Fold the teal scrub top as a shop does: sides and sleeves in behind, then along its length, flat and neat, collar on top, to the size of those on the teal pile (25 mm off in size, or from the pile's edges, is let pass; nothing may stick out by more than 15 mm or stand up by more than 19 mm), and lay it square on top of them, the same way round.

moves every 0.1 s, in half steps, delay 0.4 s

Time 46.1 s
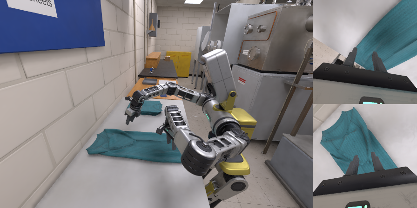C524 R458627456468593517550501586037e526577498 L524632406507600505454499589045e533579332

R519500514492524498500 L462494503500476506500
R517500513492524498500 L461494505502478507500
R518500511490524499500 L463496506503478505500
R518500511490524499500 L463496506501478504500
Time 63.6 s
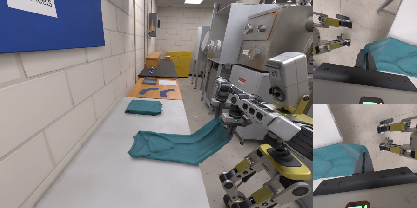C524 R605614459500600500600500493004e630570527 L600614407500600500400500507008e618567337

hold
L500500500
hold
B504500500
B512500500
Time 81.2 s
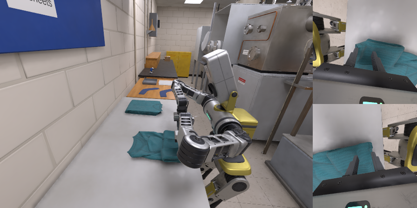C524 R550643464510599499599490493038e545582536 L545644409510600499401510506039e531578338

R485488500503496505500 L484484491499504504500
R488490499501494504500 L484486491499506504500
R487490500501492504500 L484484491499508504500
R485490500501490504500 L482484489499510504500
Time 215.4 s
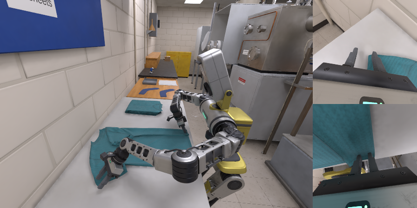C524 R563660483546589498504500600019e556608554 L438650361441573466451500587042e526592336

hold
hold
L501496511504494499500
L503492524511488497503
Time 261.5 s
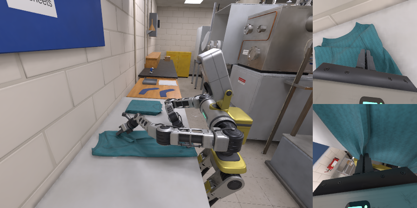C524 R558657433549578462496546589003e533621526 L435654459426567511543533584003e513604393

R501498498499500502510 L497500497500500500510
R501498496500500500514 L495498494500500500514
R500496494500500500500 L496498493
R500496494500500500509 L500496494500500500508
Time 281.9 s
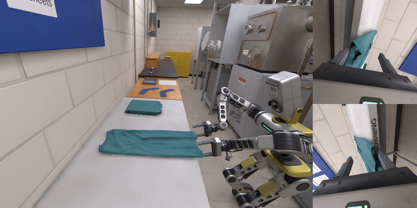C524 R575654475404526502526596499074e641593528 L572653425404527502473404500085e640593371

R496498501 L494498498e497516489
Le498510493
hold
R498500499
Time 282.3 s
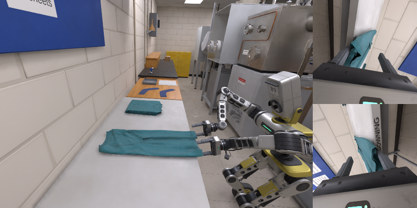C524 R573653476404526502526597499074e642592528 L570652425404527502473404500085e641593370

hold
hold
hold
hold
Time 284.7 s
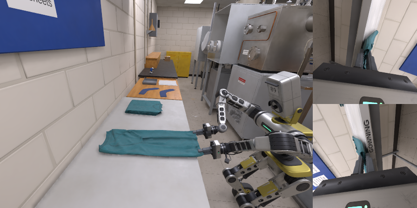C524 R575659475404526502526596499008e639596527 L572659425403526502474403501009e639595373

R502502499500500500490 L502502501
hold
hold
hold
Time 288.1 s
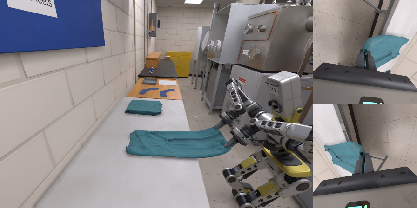C524 R616647475438579501579562498005e661576540 L613647424438579501421438502007e659577358

R500496500e503492497 L500498500
R500486500e503480497 L500486500e501482502
R500470500e501468498 L500470500e501466502
R500458500e500460500 L500456500e502456501
R500448500e503456503 L500448500e504454499
R500448500e503456503 L500450500e503456497
R500452500e502456501 L500452500e502458499
R500458500e500458500 L500458500e500458500
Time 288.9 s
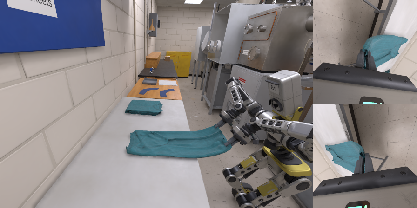C524 R616644475438579501579562498005e661572540 L613644424438579501421438502007e659573358

R500460500e500458500 L500458500e500458500
R502460501e498458499 L500460500e500458500
R500458500e500458500 L500458500e500458500
R500460500e498458499 L500460500e500458500
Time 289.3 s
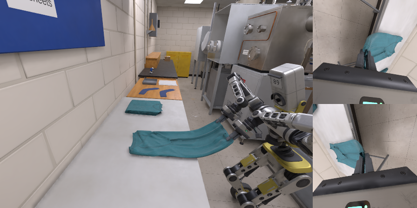C524 R616633475438579501579562498005e662563540 L613634424438579501421438502007e660564357

R500468500e495460496 L500468500e495460503
R500484500e495472496 L502484501e495474503
R500496500e496490499
hold
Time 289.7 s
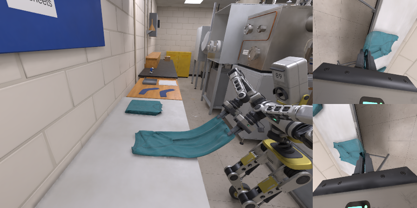C524 R616623475438579501579562498005e662554540 L613624424438579501421438502007e660555358

hold
hold
hold
hold
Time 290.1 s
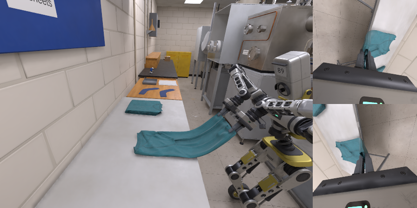C524 R616619475438579501579562498005e661548540 L613619424438579501421438502007e659549358

hold
B503500500
B510500500
L498500499 B519500500
B529500501
B538500501
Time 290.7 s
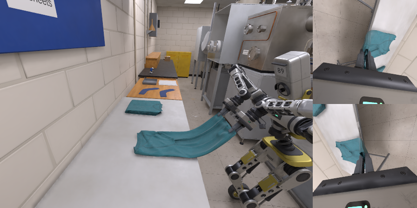C524 R616619475438579501579562498005e661548540 L613619424438579501421438502007e659549358

B546500501
B552500501
B558500501
B563500501
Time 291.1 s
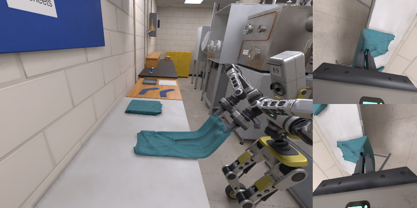C524 R607619475438579501579562498005e654548540 L604619424438579501421438502007e652549358

B567500501
B569500501
B569500501
B569500501
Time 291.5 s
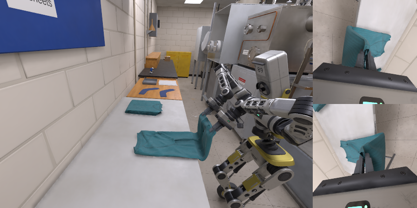C524 R587619475438579501579562499005e631548540 L584619424438579501421438502007e630549358

B567500501
B564500501
B560500501
B554500500
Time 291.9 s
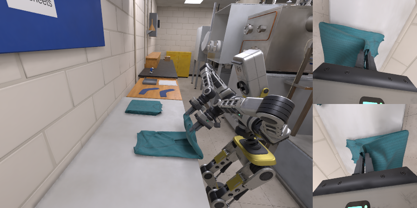C524 R554619474438579501579562499005e602548540 L550619424438579501421438501007e601549358

B547500500
B539500501
B531500501
B522500500
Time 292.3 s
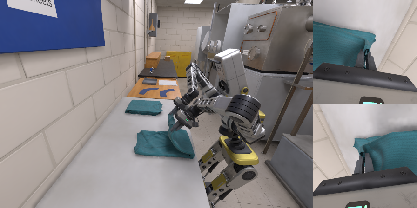C524 R526619474439579501579562499005e574548540 L523619423438579501421438501007e573549358

B513500500
hold
hold
hold
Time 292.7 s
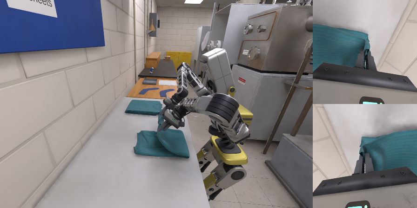C524 R512619474439579501579561499005e556548539 L509619423438579501421438501007e556549357

hold
hold
hold
hold
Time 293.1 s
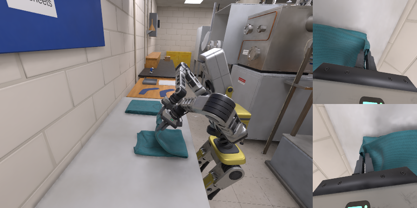C524 R509619474438579501579562499005e553548539 L506619423438579501421438501007e553549357

hold
R496504501499500496500 L496504501501500496500
R492508500500500492500 L494508500500500492500
R484512499500500487500 L488512499500500487500
R479516500500500485500 L485514500500500485500
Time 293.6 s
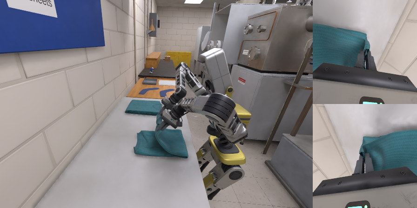C524 R509619474438579501579562499005e553548539 L506619423438579501421438501007e553549357

R477518502499500483500 L483518501501500484500
R477520500499500481500 L481520501499500481500
R477520500500500479500 L482520499500500479500
R475522501500500479500 L482522499500500479500
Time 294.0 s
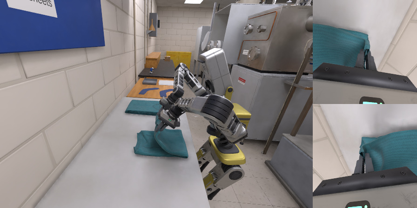C524 R506621474444583500583556499005e551549540 L504621423444583501417444501007e551550357

R473524500500498479500 L479524500500500477500
R473526500500498477500 L477526502498500477500
R473528500499500475500 L477528502499500475500
R471530500500500473500 L477528500500500473500
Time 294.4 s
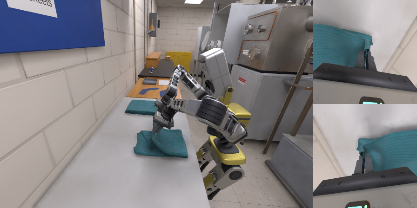C524 R501625474456590500590544499005e547553539 L500625423456590501410456501007e548554358

R468532501500500473500 L475530499500498473500
R468534501500500471500 L473532500500498471500
R469534499500500471500 L473534500500500471500
R469534499500498471500 L475534501500500471500
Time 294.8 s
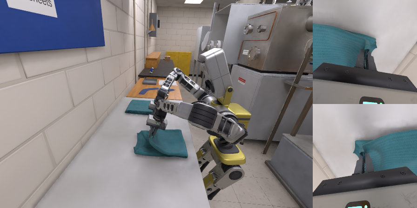C524 R495631474473596500596527499005e541559537 L495631423473596500404473501007e542559361

R471534500500498471500 L475532499502498471500
R473532500502498473500 L477530502502498473500
R477530500500498477500 L479530500500498477500
R480530498500498479500 L483530501500498479500
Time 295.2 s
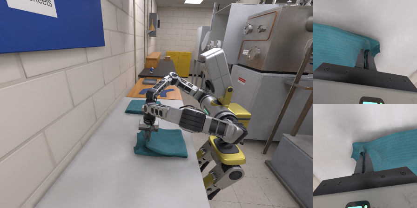C524 R488638474495600500600505500005e534567532 L489638423495600500400495500007e535566366

R484530499500500479500 L485528500500498479500
R485528500501500482500 L487526500499500481500
R489526501501500484500 L490524499501500484500
R492524500500500485500 L492522500500500485500
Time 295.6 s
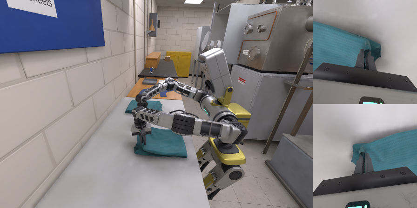C524 R483644474512599500599488501005e527576523 L485644423512599501401512499007e529575373

R494522498501500488500 L494520498499500489500
R498518499500500492500 L496518499500500492500
R500512500502500494500 L498512499500500494500
R498508499501500496500 L498508499499500496500
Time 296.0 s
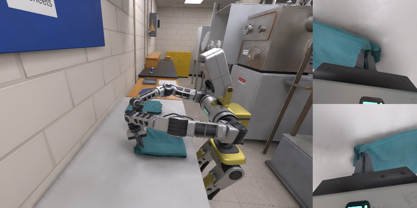C524 R480650474526596500596474502004e524584515 L482650423526596501404526498007e525583381

L500504500
L500502500
hold
hold
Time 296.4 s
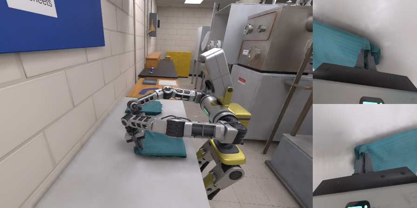C524 R479654474534594501594466501004e522589509 L481654423534594501406534498007e523588385

hold
hold
R501500502
hold
L502500501
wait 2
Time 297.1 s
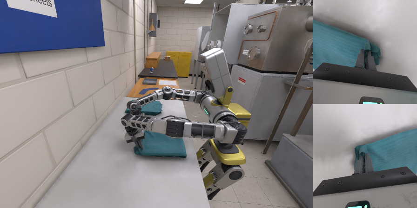C524 R479655474534594501594466501004e522590509 L481654423534594500406534498007e523589386

hold
hold
R502502499499500502500 L500502500
R504504499499500504500 L502504501501500504500
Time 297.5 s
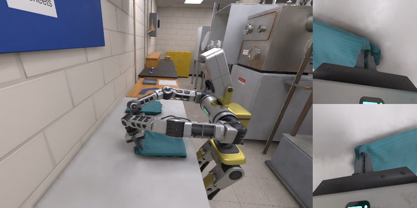C524 R480655474534594501594466501004e522590509 L482654423534594500406534498007e523589386

R504506501500500508500 L502508499500500508500
R506510502501500511500 L502510499500500513500
R506512500500500515500e506478529 L502512499500500515500e507480477
R506510500499500516500 L502512501499500516500
R506508500499500516500 L502512501499500516500
R506510500499500516500 L502512499499500516500
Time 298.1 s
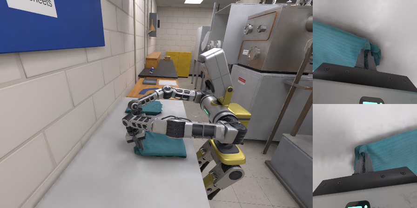C524 R480656474531595501595469501004e523589512 L482655423531595501405531498007e524588384

R504510501499500516500 L502510499499500516500
R504506501499500516500 L502510499499500516500
R502506501499500512500 L501508498500500515500
R500504500499500512510 L501506498500500513508
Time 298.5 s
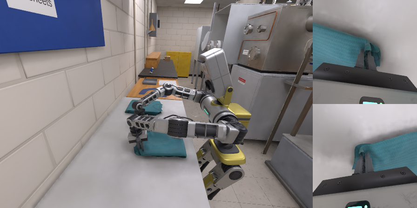C524 R481658474519598501598481502005e524584518 L482657423520598500402520498007e525584379

R498504499500500515507 L496506499500500515500
R496502499501500519511 L494504498499500518516
R494500500500500521500 L492502498498500520500
R493500502501500519507 L490502497498500520525
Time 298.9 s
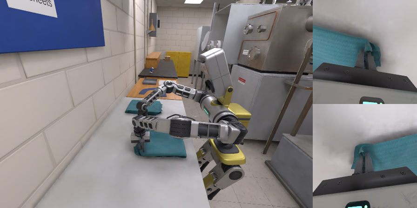C524 R482659474508600500600492502004e526581523 L483658423508600500400508498007e527581375

R491498502499500516500 L490498499499500518500
R492498500500500515507 L490496499500500515508
R492498500501500511500 L490496499501500511500
R492500500500500506508 L490498499500500506508
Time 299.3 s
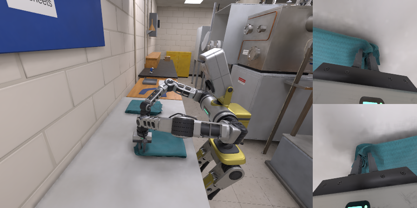C524 R482659474495600500600505502018e528578526 L482659423495600500400495498023e528578372

R490500499 L490500499
R492500500500500500507 L489500501500500500508
R492500500 L489500501501500498500
R492502500501500496505 L490500499499500496507
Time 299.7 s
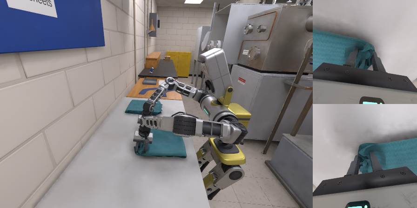C524 R480658474484599500599516502032e529576527 L480658423484599500401484498040e529575371

R492502500500500492500 L490502499500500492500
R492504500500500487503 L492504500500500487503
R491506502500500485500 L492506500500500485500
R494506500501500484500 L494506500501500484500
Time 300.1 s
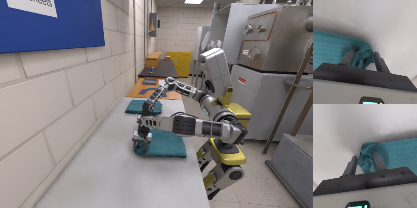C524 R478658474483599500599517502047e528576527 L478658423483599500401483498056e529576371

R496508499501500482500 L496508501501500482500
R498506499501500482500 L496508499499500481500
R500506500501500484500 L498508499501500484500
R500504500500500487500 L500504500500500487500
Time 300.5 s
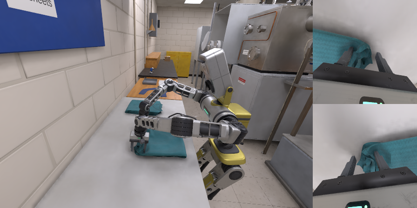C524 R477658474490600500600510502054e527579524 L476658423491600500400491498066e527579374

R500504500500500492500 L500502500500500494500
hold
L500502500500500500500
hold
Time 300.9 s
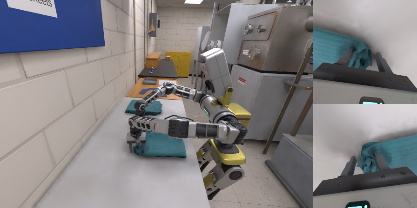C524 R476659474505600500600495502054e525584520 L475659423506600500400506498066e525584378

hold
hold
R500502500500500494495 L500502500501500496494
R502504501499500489490 L502502501500500492488
R504504499501500490500 L506502500500500492500
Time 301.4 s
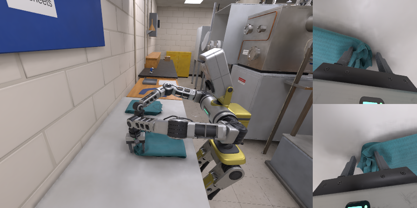C524 R476660474509600500600491502054e524585518 L475660423509600500400509498066e525585380

R506502500500500494492 L506502500499500496490
R506502500501500496500 L506502500499500496490
R506502502501500496496 L506500500499500496496
R506502502501500496500 L508500500501500496500
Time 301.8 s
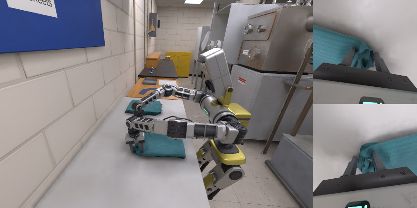C524 R477660474514599500599486502045e524586517 L476660423513599500401513498054e524586381

R506502500499500496495 L506500500501500496492
R506502500500500494500 L506502500499500496500
R504502499500500494494 L506502500500502494495
R506502500500500494500 L508502500500500492500
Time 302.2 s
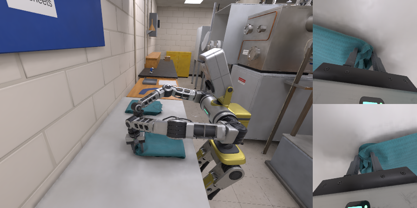C524 R478660474518598500598482502033e523587516 L477660423516599500401516498041e524587381

R506502500500500492495 L508500500500500492492
R506502502500500492500 L508500500500500492500
R506502500500500492494 L506502500500500492493
R506500500500500492500 L506502500501500490500
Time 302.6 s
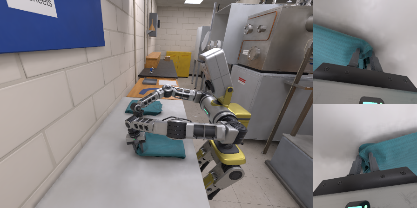C524 R479660474522598500598478502023e523588515 L479660423520598500402520498029e524587381

R506500500502500494495 L506502500500500492491
R506500502 L508500500500500494491
R504500501500500500496 L508502500
R502500501 L506502500
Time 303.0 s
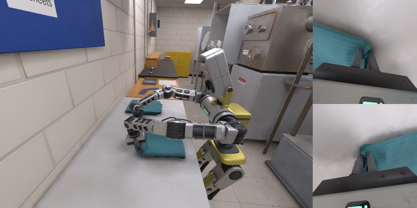C524 R480660474528596500596472502014e523590514 L480660423526597501403526498018e524589383

R502502499 L505502497
L502502499498500499490
hold
L501504498500500500497
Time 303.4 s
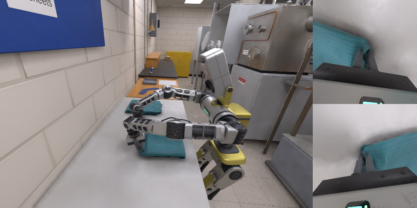C524 R481659474529596500596471501007e523590513 L482659423529596501404529498012e524589384

R500502500 L501504498500500500495
L501504498500500500495
hold
hold
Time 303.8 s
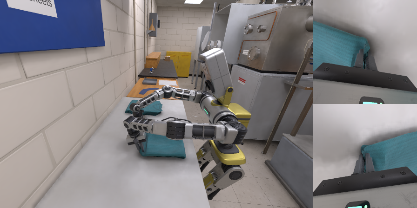C524 R482659474529596500596471501007e523589514 L482659423530596501404530498010e524589383

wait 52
R500498500 L500500500
R500492500 L500494500
R500484500 L501486498498502499500
R500476500e502482501 L502478499
R502468501500502500500e502476501 L502470501499502502500
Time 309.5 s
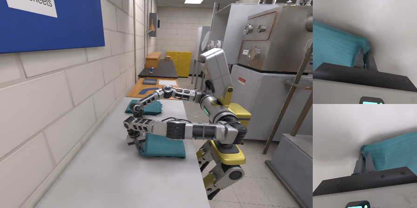C524 R482659474529596500596471501007e523589514 L482659423530596501404530498010e524589383

R504464501 L502464501
R506460502 L504458499e505470497
R508456500499500502500 L506454500499500502500
R510452501501500504500 L509452498501500504500
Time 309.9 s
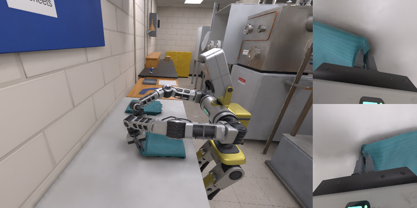C524 R482656474529596500596471501006e523587514 L482656423530595500405530499009e524587383

R513448500501500504500 L513450498501500504500
R513446500500500506500 L515446498501500504500
R515444500500500508500 L516442501498500506500
R518440501500500508500 L518438501498500508500
